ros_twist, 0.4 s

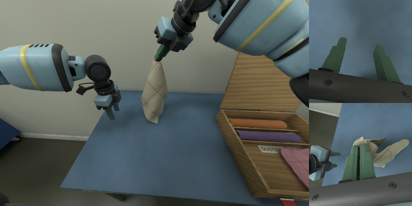R 622 27 312, 33 50 -80, 51 -81 -30, 2. L 511 216 100, 0 0 -100, 100 1 0, 45. Base. Head 5 42. Camera 208 7 447, 74 6 -67, 9 -100 0

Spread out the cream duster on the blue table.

right_twist: {linear: {x: -0.027, y: 0.044, z: 0.051}, angular: {x: 0.38, y: 0.42, z: -0.37}}
right_gripper: {position: 0.000}
left_twist: {linear: {x: 0.000, y: 0.000, z: 0.000}, angular: {x: 0.00, y: 0.00, z: 0.00}}
left_gripper: {position: 0.045}
cmd_vel: {linear: {x: 0.000, y: 0.000}, angular: {z: 0.000}}
head: {pan: 0.00, tilt: 0.00}
